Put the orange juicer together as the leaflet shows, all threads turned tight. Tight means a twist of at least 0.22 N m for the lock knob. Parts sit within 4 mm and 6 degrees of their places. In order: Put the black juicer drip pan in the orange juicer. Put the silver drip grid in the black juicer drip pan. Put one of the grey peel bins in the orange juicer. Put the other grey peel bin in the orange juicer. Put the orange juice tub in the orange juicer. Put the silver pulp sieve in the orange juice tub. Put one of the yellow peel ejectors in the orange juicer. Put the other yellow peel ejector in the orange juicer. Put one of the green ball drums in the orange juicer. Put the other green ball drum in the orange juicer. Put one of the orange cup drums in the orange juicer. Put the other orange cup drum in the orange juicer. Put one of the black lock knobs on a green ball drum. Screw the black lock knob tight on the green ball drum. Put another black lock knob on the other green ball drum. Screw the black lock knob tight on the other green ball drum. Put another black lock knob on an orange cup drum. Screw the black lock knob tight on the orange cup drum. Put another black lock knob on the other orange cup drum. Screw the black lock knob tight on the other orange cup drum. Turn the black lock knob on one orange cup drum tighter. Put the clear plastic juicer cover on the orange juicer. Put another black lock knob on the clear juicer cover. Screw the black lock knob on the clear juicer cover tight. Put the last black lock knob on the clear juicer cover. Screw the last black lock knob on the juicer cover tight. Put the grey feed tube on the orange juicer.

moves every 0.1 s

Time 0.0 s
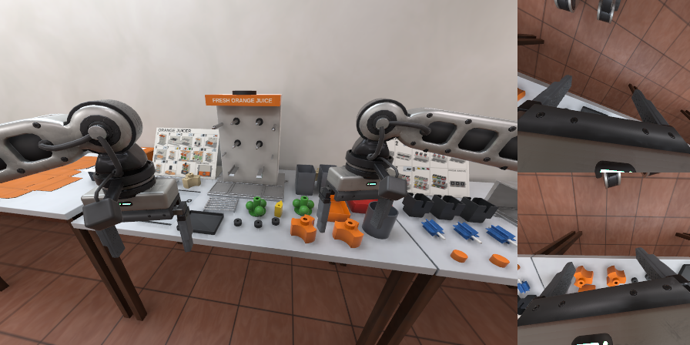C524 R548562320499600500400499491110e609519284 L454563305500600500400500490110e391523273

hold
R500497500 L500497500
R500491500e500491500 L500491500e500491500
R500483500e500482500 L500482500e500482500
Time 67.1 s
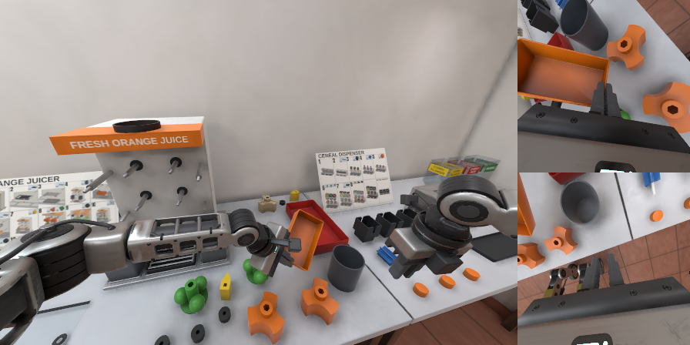C524 R578589312498599515600501509015e629535252 L522605332555580525450555433002e425552293

L473491497520523514500
L470491497519523515500
L467491498519524515500
L466491498518524516500
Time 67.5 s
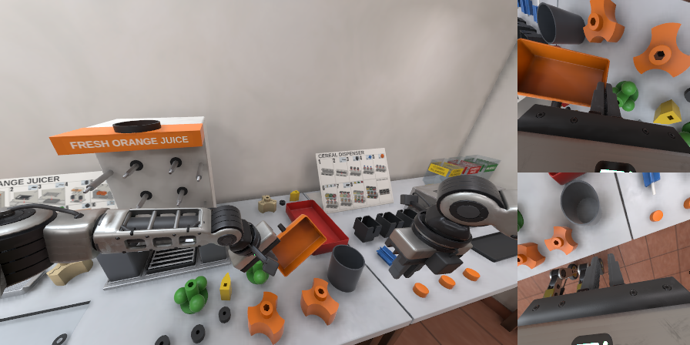C524 R578589312498599515600501509015e629535252 L509602331546583531421554473002e416544291

L466492498517524516500
L467492498517524517500e480478491
L468492498516524517500e482478490
Re499499501 L470492497515524517500e485479489
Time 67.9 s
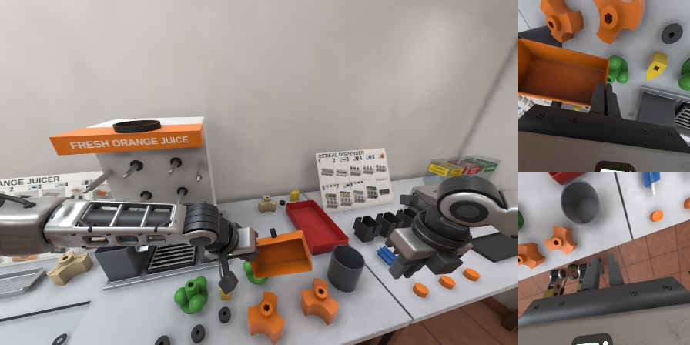C524 R578588312498599515600501509015e629535252 L494598330537585537407533516002e407534287

L471493497514524518500
L473492497514525519500
L474493497513525519500
L476493497513525519500
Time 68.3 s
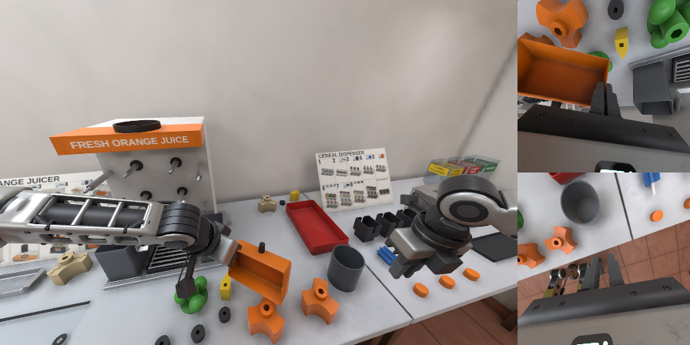C524 R578589312498599515600501509015e629535252 L482595328528586543416501554002e401527283

L477493497512524519500e492481490
L478492498511524520500
L480491499510524521500
L481491499510524521500
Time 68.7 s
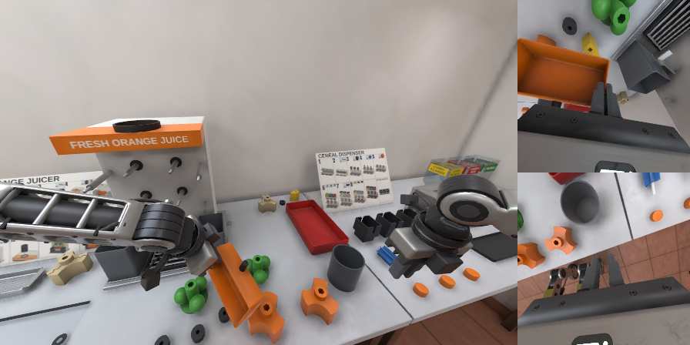C524 R578588312498599515600501509015e629535252 L474592327520585548441472575002e399519279

L482490500509524522500
L484489501508524522500
L485489502507524522500e503480494
L486491502507524523500
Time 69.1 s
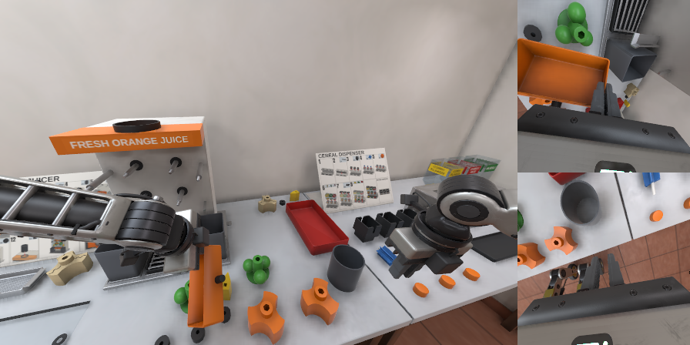C524 R578588312498599515600501509015e629535252 L466588328511584554484448584002e398511276

L487493503506524524500
L488496503505524524500e501496498
L489498503505523524500e500501500
L489501503504522524500e499505502
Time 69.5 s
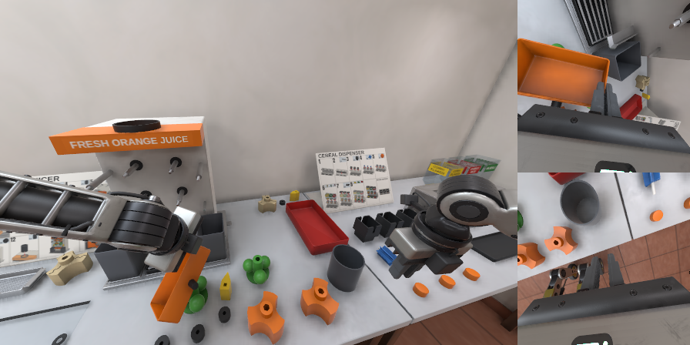C524 R578588312498599515600501509015e629535252 L460585329500580560539445574002e399508275

L490504503503522524500e498507503
L491507504503521523500e501509505
L492508504502520523500e502510506
L492510504501519523500e503511507
